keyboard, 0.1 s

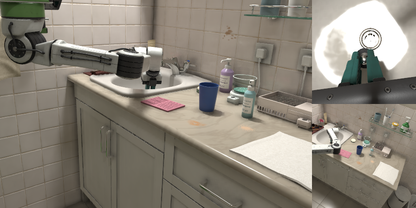R -17 424 1459, -9 92 38, 97 0 23, 16. Camera 1204, 1 31 95, 100 -4 0

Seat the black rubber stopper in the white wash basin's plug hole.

> d1 f2 w3 x16
